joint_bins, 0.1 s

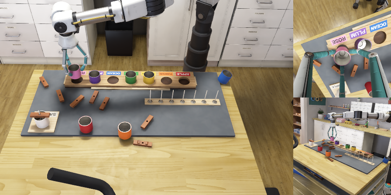R joints 50 91 144 47 -99 -81 -123, -290 -810 956, 1 0 -100, 97 -24 1, 51, tips 0 -32 199, 28 16 200, -28 16 199. Torso joints 418. Base. Camera 532 -1452 1818, -37 58 -72, 82 57 3

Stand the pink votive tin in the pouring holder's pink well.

128 128 128 128 128 128 128 53 128 128 128 128 128 128 128 128 128 128 128 128 128
